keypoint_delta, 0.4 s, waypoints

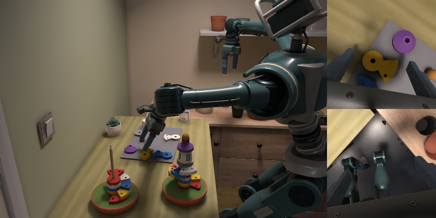R 328 351 1380, 0 100 0, 59 0 81, 110. L -87 578 1045, -46 88 -8, -18 0 98, 92. Base. Camera 649, 0 38 93, 100 1 0

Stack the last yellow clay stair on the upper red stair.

R500500500 L500543505501501499500501499
